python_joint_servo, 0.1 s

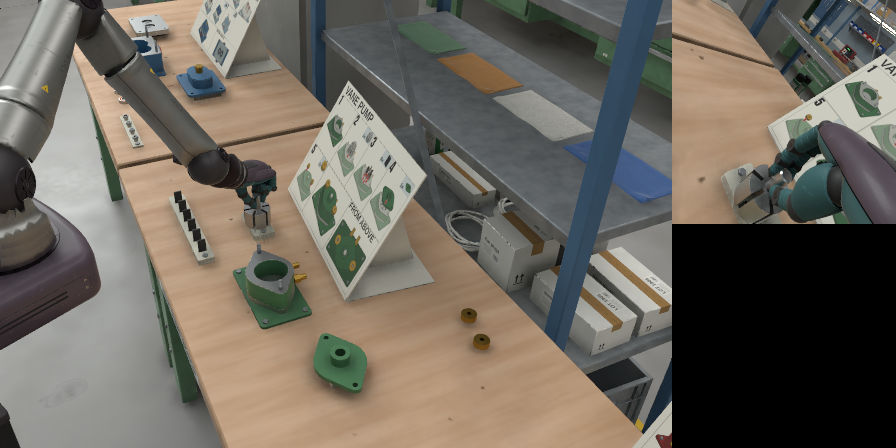R joints -34 69 -33 103 -20 -41 45, 613 95 76, 22 5 -97, 95 21 23, 8, tips 15 35 124, 24 58 126, 6 58 125, -10 40 62, -21 39 56. Torso joints 806. Base. Camera -226 -866 927, 61 53 -59, 66 -75 1
arm.servo_j([-0.599, 1.206, -0.582, 1.794, -0.349, -0.721, 0.782])
arm.gripper.move(0.008)
arm.move_thumb(0.015, 0.035, 0.124)
arm.move_index(0.024, 0.058, 0.126)
arm.move_middle(0.006, 0.058, 0.125)
arm.move_ring(-0.010, 0.040, 0.062)
arm.move_little(-0.021, 0.039, 0.056)
torso.move(0.806)
base.move(0.000, 0.000, 0.000)

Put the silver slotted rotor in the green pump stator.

arm.servo_j([-0.600, 1.206, -0.583, 1.794, -0.348, -0.721, 0.782])
arm.gripper.move(0.000)
arm.move_thumb(0.017, 0.055, 0.117)
arm.move_index(0.022, 0.045, 0.121)
arm.move_middle(0.005, 0.051, 0.121)
arm.move_ring(-0.010, 0.040, 0.058)
arm.move_little(-0.020, 0.040, 0.054)
